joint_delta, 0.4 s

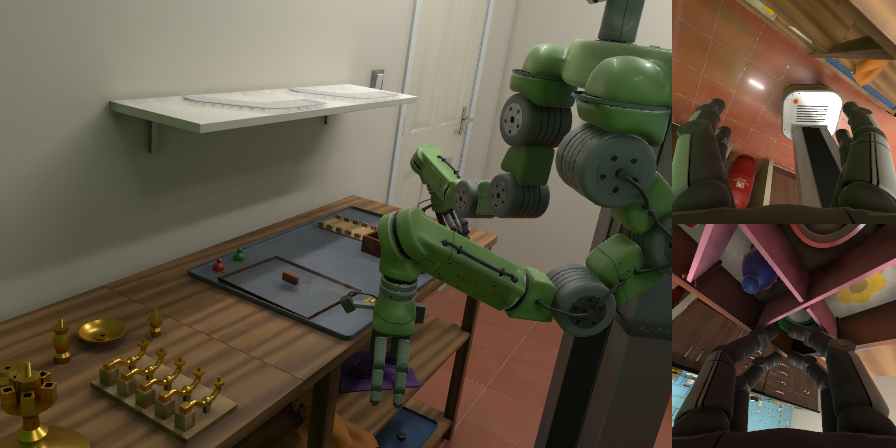R joints 70 1 57 43 90 148 114, 110 -626 58, -51 6 -86, 24 -95 -21, 8, tips 18 -13 146, 18 12 146, -18 11 146, -18 -11 146. L joints 4 -52 83 81 120 148 -154, 363 217 86, 0 0 -100, 0 -100 0, 126, tips 18 74 147, 18 -74 147, -18 -74 147, -18 74 147. Torso joints 715. Base. Camera 470 1127 657, 1 -95 -33, -99 -4 11

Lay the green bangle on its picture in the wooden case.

R483471564489464537455513t500492500i500509500m500510500r500490501 L501500500499500500499500 B500500500
